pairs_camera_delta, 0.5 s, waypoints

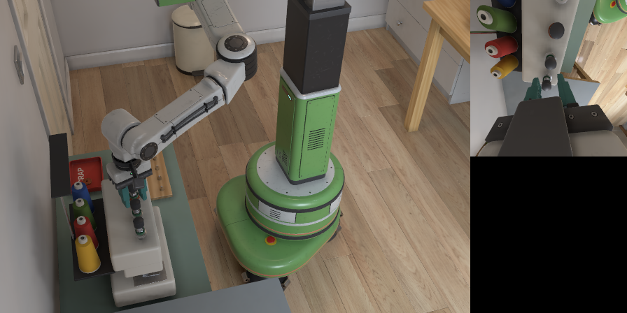R -253 102 1450, 0 73 68, 82 -38 42, 35. Base. Camera 2128, 0 -73 -69

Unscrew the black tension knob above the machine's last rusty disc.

position x=-21 y=-52 z=+63 rotation rx=+0.2 ry=+0.1 rz=+0.1 | base forward=+0 left=+0 turn_left=+0.0
